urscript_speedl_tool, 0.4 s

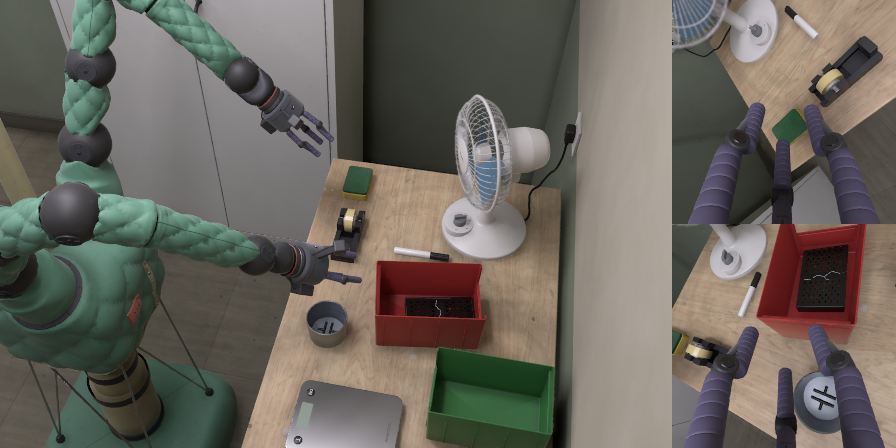R -3 1266 972, 71 62 32, 49 -11 -86, 50. L -63 1210 1302, 69 71 -14, -45 27 -85, 40. Camera 1468, -2 75 66, 100 2 0

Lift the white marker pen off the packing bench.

speedl(in_tool([-0.031, -0.063, -0.081, 0.49, 0.14, -0.11]), a=5) # right
rq_move(129) # right
speedl(in_tool([0.040, 0.051, 0.160, 0.02, -0.08, 0.16]), a=5) # left
rq_move(164) # left
